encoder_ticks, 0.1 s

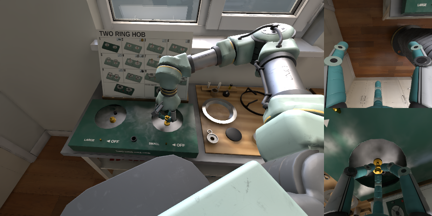R joints 99 46 -111 120 -118 88 -136, 425 -216 69, 0 0 -100, 100 4 0, 17, tips 0 -16 146, 14 8 146, -15 9 148. L joints 125 64 -104 106 -117 129 -93, 419 370 286, 0 0 -100, 0 -100 0, 142, tips 0 82 147, 71 -41 147, -71 -41 147. Torso joints 307. Base. Head -25 49. Camera 96 -33 559, 59 -28 -75, -43 -90 0
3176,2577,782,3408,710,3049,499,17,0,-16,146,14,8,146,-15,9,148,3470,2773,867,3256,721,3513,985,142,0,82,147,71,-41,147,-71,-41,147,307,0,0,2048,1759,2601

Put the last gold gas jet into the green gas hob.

3154,2564,769,3401,685,3040,516,2,0,-5,141,0,0,137,3,-2,137,3470,2773,867,3256,721,3513,985,142,0,82,147,71,-41,147,-71,-41,147,307,0,0,2048,1759,2601
